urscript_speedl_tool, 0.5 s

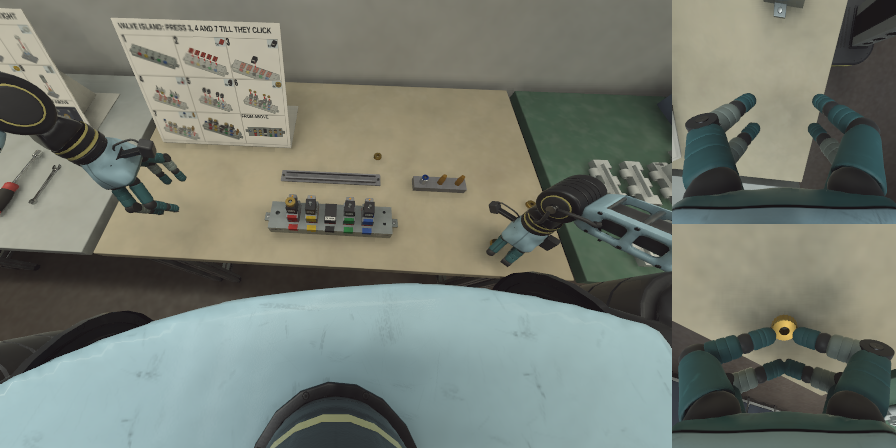R 429 558 168, 10 99 -12, 76 0 65, 13, tips 19 -14 109, 19 15 109, -19 6 108, -19 -6 108. L -351 404 246, 21 98 2, 7 0 -100, 58, tips 19 37 131, 19 -37 131, -19 -36 131, -19 37 131. Base. Camera 570, 0 92 40, 100 0 0

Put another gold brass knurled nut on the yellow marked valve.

speedl(in_tool([0.074, -0.057, -0.053, -0.07, 0.00, -0.41]), a=5) # right
rq_move(255) # right
set_thumb([0.000, 0.000, 0.000]) # right
set_index([0.000, 0.000, 0.000]) # right
set_middle([0.000, 0.000, 0.000]) # right
set_ring([0.000, 0.000, 0.000]) # right
speedl(in_tool([0.000, 0.000, 0.000, 0.00, 0.00, 0.00]), a=5) # left
rq_move(122) # left
set_thumb([0.000, 0.000, 0.000]) # left
set_index([0.000, 0.000, 0.000]) # left
set_middle([0.000, 0.000, 0.000]) # left
set_ring([0.000, 0.000, 0.000]) # left
set_base([0.000, 0.000, 0.000])
